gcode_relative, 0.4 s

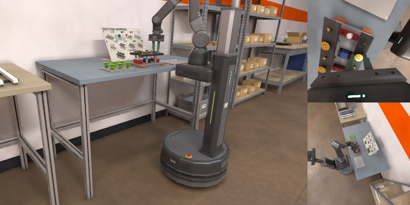R 350 156 964, 0 0 -100, -91 -43 0, 25. Base. Camera -880 1415 1153, 66 -68 -33, -70 -71 5

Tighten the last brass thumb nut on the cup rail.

G91 G1 X0.0 Y0.0 Z0.0 A0.0 B0.0 C-47.4 S0.3
